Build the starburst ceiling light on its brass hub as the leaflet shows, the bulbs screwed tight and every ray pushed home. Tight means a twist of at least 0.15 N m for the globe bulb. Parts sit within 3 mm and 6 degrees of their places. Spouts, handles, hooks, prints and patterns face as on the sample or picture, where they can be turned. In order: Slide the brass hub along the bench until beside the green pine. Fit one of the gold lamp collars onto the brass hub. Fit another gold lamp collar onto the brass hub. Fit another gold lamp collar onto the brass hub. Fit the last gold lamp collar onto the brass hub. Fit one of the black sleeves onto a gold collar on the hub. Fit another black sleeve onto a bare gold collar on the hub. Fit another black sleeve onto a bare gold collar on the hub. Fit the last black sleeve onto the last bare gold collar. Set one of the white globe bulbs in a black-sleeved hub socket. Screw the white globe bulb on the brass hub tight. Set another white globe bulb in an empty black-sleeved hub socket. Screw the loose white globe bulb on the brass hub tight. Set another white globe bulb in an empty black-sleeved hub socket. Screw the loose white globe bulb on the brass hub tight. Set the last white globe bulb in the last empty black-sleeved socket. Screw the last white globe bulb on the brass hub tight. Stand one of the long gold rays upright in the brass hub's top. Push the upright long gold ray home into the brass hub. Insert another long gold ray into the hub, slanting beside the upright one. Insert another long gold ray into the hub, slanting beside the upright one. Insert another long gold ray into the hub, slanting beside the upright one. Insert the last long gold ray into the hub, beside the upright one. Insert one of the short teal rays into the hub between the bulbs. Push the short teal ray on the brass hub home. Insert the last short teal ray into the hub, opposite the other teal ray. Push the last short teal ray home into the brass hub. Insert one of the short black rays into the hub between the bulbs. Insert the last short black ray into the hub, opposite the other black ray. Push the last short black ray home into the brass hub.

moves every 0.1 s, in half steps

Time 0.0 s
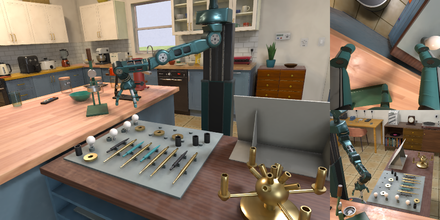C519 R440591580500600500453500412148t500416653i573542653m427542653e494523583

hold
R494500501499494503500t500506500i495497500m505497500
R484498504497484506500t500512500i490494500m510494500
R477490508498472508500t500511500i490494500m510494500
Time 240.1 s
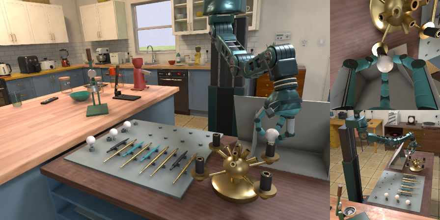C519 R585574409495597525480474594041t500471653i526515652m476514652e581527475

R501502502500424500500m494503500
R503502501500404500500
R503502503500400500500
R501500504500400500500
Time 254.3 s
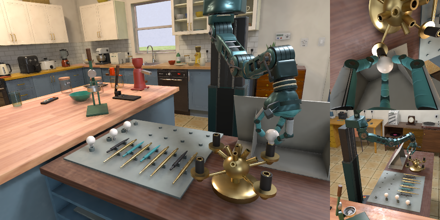C519 R585575409495597525482474595040t500472653i524514653m475514652e581528475

R501500502500492500500t500498500i502501500m498501500
R501500502500460500500t500492499i505503500m495503500
R503500501500424500500t500494499
R504500501500404500500
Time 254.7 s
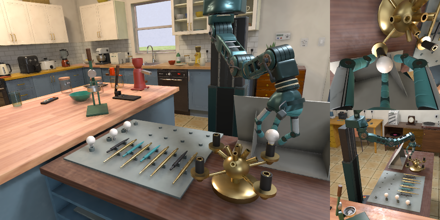C519 R585575409488597523456474586050t500466652i528516653m471517652e581528475

R503500501500400500500i502501500
R501500502502400499500
R501500502501400497500
R501500504499400498500
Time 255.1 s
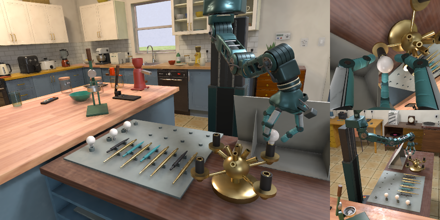C519 R585575409476597509410474535053t500465652i530517653m470517652e580526475

R499500504500400500500
R499500503500400500500
R501498502500406500500
R499500503502440499500
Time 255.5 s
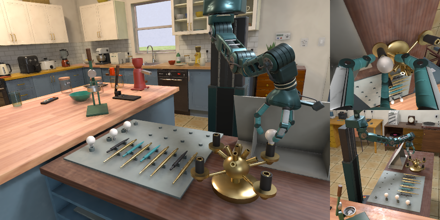C519 R585575409476597489411474462053t500465652i530517653m470517652e580524474

R500500500502478499500
hold
R500500500
R500500500500500500500
hold
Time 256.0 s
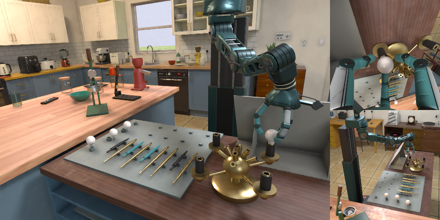C519 R585575409477597489413474458053t500465652i530517653m470517652e580523473

hold
Rt500502500i497498500m502499500
Rt500504500i495497500m504498500
Rt500504500
Rt500504500i495497500m504498500
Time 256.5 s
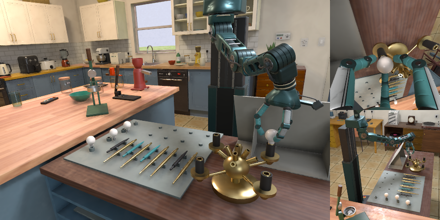C519 R585575409477597489413474458046t500468652i526515653m473516652e580523473

Rt500504500i495497500m504498500
Rt500504500i495497500m504498500
Rt500504500i500500499m504498500
R501500502500508500500t500504500i500500499m499500500
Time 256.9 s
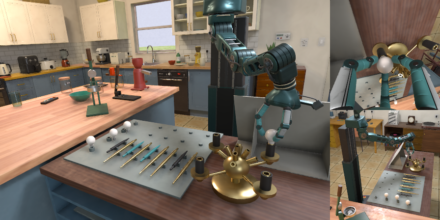C519 R585575409477597489413474458039t500473652i524514653m476514653e580523473

R500500500500540500500t500503499i493496497m505497498
R499500496500574500500t500505498i487493496m510495496
R499500496500594500500t500506497i487492495m511494495
R499500496500598500500t500507497i487492495m511494495
